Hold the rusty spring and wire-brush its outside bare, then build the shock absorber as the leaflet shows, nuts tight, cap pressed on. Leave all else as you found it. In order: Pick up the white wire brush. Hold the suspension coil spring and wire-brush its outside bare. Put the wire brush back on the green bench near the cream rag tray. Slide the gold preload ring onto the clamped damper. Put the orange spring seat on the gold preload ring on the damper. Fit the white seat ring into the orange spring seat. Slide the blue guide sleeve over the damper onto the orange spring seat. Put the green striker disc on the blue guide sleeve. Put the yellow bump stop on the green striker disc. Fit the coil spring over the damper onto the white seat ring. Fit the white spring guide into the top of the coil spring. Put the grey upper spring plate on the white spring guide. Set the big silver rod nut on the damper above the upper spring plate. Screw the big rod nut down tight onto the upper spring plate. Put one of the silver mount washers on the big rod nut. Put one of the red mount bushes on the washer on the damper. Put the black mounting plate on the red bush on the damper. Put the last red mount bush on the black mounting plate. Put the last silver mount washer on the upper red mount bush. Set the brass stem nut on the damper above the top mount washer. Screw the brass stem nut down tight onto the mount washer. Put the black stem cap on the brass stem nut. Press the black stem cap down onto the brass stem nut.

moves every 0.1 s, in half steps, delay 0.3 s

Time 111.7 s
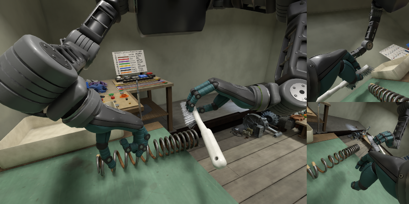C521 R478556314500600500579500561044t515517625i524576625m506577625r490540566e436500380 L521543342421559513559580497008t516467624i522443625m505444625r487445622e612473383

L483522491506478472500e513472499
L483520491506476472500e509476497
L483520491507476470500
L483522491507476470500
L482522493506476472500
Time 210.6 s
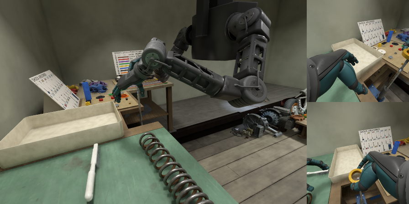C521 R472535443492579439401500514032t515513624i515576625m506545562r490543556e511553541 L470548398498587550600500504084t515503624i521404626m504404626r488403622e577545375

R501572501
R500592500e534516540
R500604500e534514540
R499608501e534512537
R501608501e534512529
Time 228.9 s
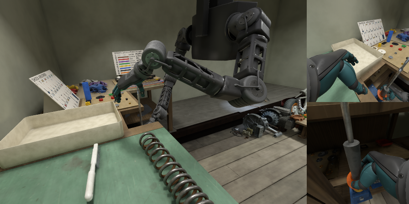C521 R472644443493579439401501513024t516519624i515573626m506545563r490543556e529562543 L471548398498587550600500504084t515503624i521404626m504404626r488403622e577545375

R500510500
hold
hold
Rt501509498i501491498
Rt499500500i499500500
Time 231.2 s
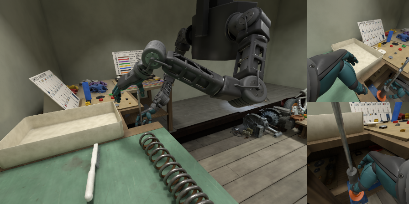C521 R473609447483579441404500529038t515510624i515584626m506544574r490540566e528560555 L471548398498587550600500504084t515503624i521404626m504404626r488403622e577545375

R508378506499518501500e495502474
R515388521500516500500e496500487
R509414550501510499500t500487500i500512500e497494517
R492450581t500486500i500514500e496484562
R459480590503500500500e489474580
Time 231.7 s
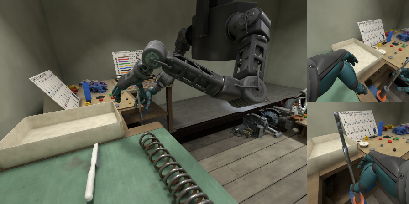C521 R475576449473579445410500545038t515510624i515584626m506544574r490540566e527561551 L470548397498587550600500504084t515503624i521404626m504404626r488403622e577545375

R420496576503498500500e477468570
R391502551503496500500e466466545
R377506531e457470519
R374508520503498497500
R373508513503498497500
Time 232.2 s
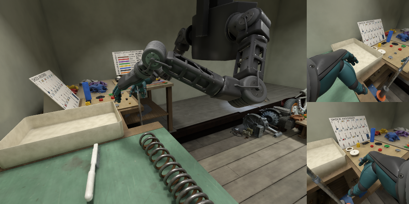C521 R461570468473580446410500545059t515497624i515597626m506544574r490540566e522554567 L471548398498587550600500504084t515503624i521404626m504404626r488403622e577545375

R371508506503496500500
R373508501503496500500e448474464
R373508499504498499500e444470457
R371510494504498499500e444470446
R378510490503496500500e448470439
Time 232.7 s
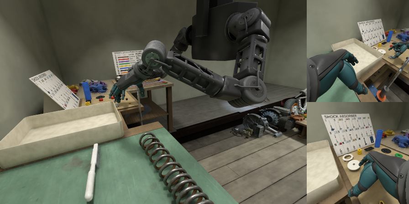C521 R426572471476582448409500542059t515496624i515597626m506544574r490540566e509547562 L471548397498587550600500504084t515503624i521404626m504404626r488403622e577545375

R388508492503496500500e453466437
R408508495e461466443
R438506496
R469506497503500500500
R492504497
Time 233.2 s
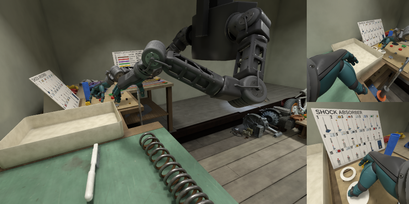C521 R395574470479583449408501539059t515496624i515597626m506544574r490540566e496538547 L470548398498587550600500504084t515503624i521404626m504404626r488403622e577545375

hold
hold
hold
hold
hold
R500502500
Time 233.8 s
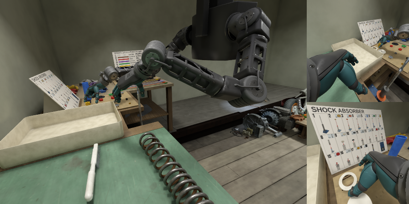C521 R391575470479584450408500539059t515496624i515597626m506544574r490540566e494536544 L470548398498587550600500504084t515503624i521404626m504404626r488403622e577545375

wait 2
R501500499
hold
R500500497
R497506491
R493512482
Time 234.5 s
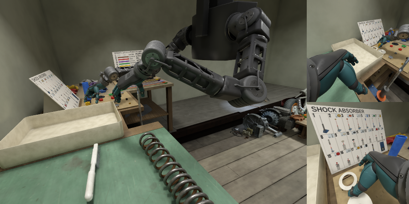C521 R391575470479584450408500539059t515496624i515597626m506544574r490540566e494537544 L470548398498587550600500504084t515503624i521404626m504404626r488403622e577545375

R490522470
R489528463
R492532469
R493532479
R497530491
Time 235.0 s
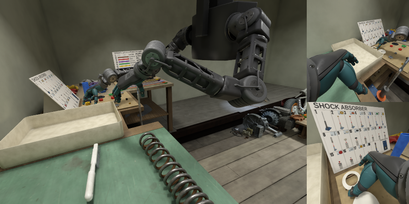C521 R389580464479584450408500539059t515496624i515597626m506544574r490540566e493536536 L470548398498587550600500504084t515503624i521404626m504404626r488403622e577545375

R499524499
R500514500
hold
hold
Rt500505500i500496500
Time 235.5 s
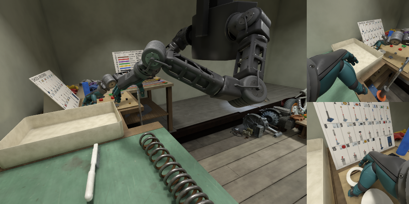C521 R388586461479584450408500539059t515496624i515597626m506544574r490540566e493535531 L471548398498587550600500504084t515503624i521404626m504404626r488403622e577545375

hold
Rt500505500i500496500
Rt500504500i500496500
Rt500505500i500496500
Ri500496500
Rt500504500i500496500
Rt500501500i500499500
Rt500507500i500494500m500500499r500500499
Rt501514500i501487500m500500497r500500497
R500498500t501518499i501483500
R500484500m500500497r500500497
R503468500t500518499i501482499m500500497r500500497
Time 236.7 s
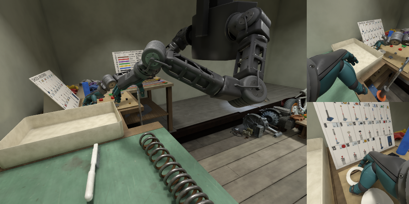C521 R388586461479584450408500539044t515506624i515589625m506544573r490540565e493535531 L470548398498587550600500504084t515503624i521404626m504404626r488403622e577545375

R510448499500498500500i501481499m500500497
R523434495500496500500m500500497r500500497
R544426491500494500500t501518499m500500497r500501497e501504544
R562422487500492500500
R572420485500490500500m500500497r500501497
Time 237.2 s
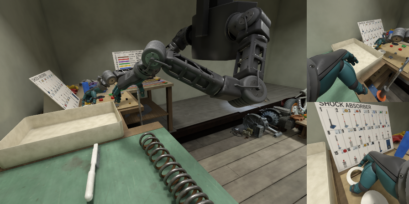C521 R391576461479584450408500538043t515507624i515588625m506544568r490540561e493536535 L470548398498587550600500504084t515503624i521404626m504404626r488403622e577545375

R574422484499488499500
R575424482499490499500
R578426482500490500500m500501498r500501499e500498523
R582430481501490499500e498496518
R584434483501490499500e498498510
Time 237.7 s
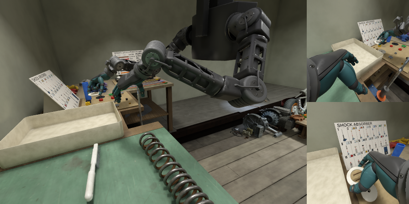C521 R410554457483584448405500530043t515507624i515588625m506544564r490542557e495537546 L470548398498587550600500504084t515503624i521404626m504404626r488403622e577545375

R588438481499492499500e501500504
R592444480499492499500
R595452477500492500500
R598460477501492499500
R602470476501492499500
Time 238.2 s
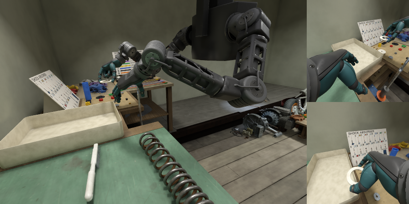C521 R433537452488584447403500523044t515507624i515588625m506545563r490543556e495537548 L470548398498587550600500504084t515503624i521404626m504404626r488403622e577545375

R603482477500492500500e507510485
R606494477499494499500e509512483
R599504478501494499500
R574530484501494499500
R544558491
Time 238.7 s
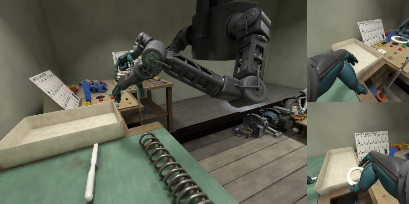C521 R461530446491584446401500516044t515507624i515588625m506545563r490543556e497540544 L470548398498587550600500504084t515503624i521404626m504404626r488403622e577545375

R520578497
R504586499
R499596499e529520539
R500606500e529518539
R500608500e532518533
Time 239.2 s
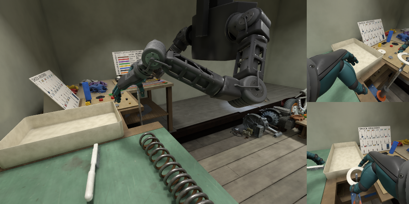C521 R472546443493584446401500514044t515507624i515588625m506545563r490543556e504547547 L471548398498587550600500504084t515503624i521404626m504404626r488403622e577545375

R500610500e532518527
R500610500e529518522
R500610500e530518516
R500608500e528516509
R500608500e525516503
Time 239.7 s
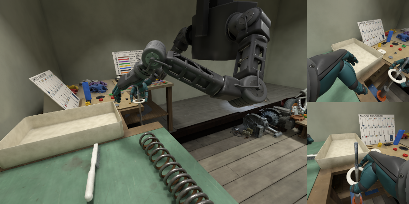C521 R472575443493584446401500514044t515507624i515588625m506545563r490543556e512552555 L471548397498587550600500504084t515503624i521404626m504404626r488403622e577545375

R500608500e525516497
R501608501e526516492
R500606500e523516486
R500608500e521516479
R501608499499500501500e523516472
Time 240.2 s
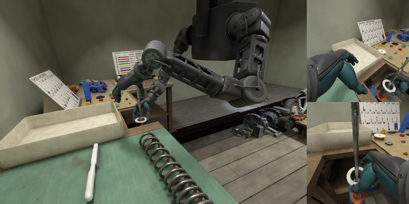C521 R472602443493584446401500514044t515507624i515588625m506545563r490543556e518555555 L470548398498587550600500504084t515503624i521404626m504404626r488403622e577545375

R500608500e522514465
R500604500e519514459
R499594499
R500572500
R500546500
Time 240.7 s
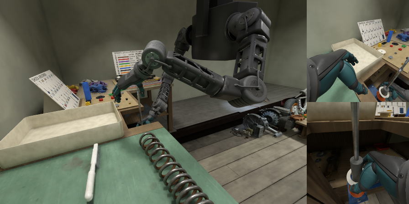C521 R473632443493584446401500514044t515507624i515588625m506545563r490543556e524560549 L471548398498587550600500504084t515503624i521404626m504404626r488403622e577545375

R500520500
hold
R499500501
hold
hold
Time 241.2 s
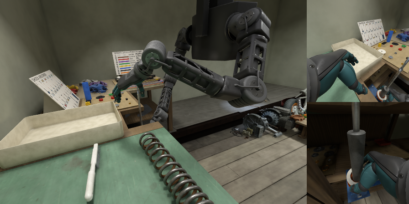C521 R473645442493584446401500514044t515507624i515588625m506545563r490543556e528562540 L470548398498587550600500504084t515503624i521404626m504404626r488403622e577545375

R500504500
R499510499
R499516499
R500518500
R500516500
R500512500
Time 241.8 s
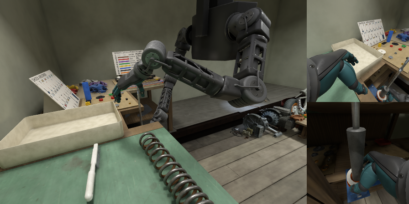C521 R472648443493584446401500514044t515507624i515588625m506545563r490543556e528562538 L470548398498587550600500504084t515503624i521404626m504404626r488403622e577545375

R499506501
hold
hold
Rt500509500i500491500
Rt499500500i499500500
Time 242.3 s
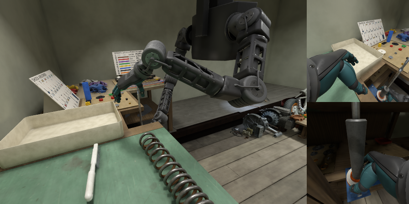C521 R472650442493584446401500514044t516507625i515588625m506545563r490543556e529562537 L470548398498587550600500504084t515503624i521404626m504404626r488403622e577545375

Rt500498500i500502500
Rt499496500i500504500
R500502500t499491500i500508500m500499503r500499502
Rt499490500i500508500m500499507r500499505
Rt500494500i501504500m500498507r500497506
Rt500499500m500500506r500498506
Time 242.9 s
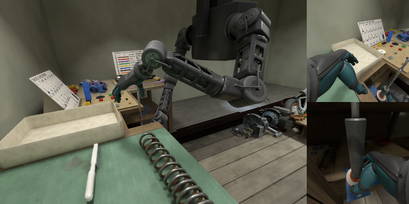C521 R472651443493584446401500514052t515502625i515593626m506544563r490542556e529562537 L470548398498587550600500504084t515503624i521404626m504404626r488403622e577545375

R501492501i500499500m500500505r500499505
R503478509
R501460516e488496542
R501440518m500500501r500500501e484492555
R501416516e484488561
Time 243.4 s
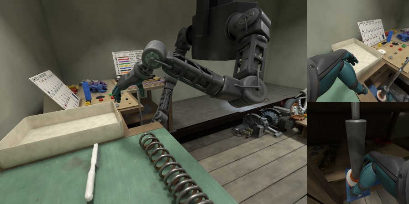C521 R473648443493584446401500514058t515497625i515597625m506543573r490540565e529562539 L471548397498587550600500504084t515503624i521404626m504404626r488403622e577545375

R503396509e481484558
R501382501e477482548
R499376499e474480539
R499372499e474480531
R499372499e474480522
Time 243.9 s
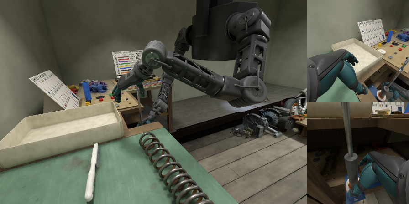C521 R473624446492584446401500514058t515497625i515597625m506543574r490540566e524559554 L471548398498587550600500504084t515503624i521404626m504404626r488403622e577545375

R501372499e473480515
R500372500e470480507
R500378508e472480508
R503388525e474478520
R494410548t500511500i500489500e481472538
